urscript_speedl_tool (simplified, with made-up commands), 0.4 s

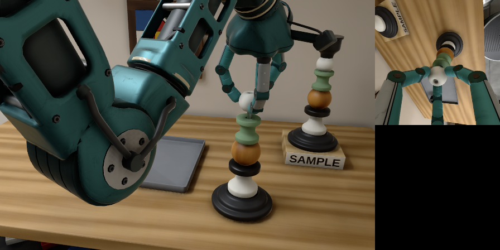R 107 181 528, 2 96 27, -83 16 -53, 31, tips 0 -24 152, 21 12 152, -20 12 152. Base. Camera 1249, 0 40 92, 100 -1 0

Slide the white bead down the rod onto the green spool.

speedl(in_tool([0.007, 0.004, 0.027, 0.00, 0.00, 0.00]), a=5)
rq_move(227)
set_thumb([0.000, 0.000, 0.000])
set_index([0.000, 0.000, 0.000])
set_middle([0.000, 0.000, 0.000])
set_base([0.000, 0.000, 0.000])
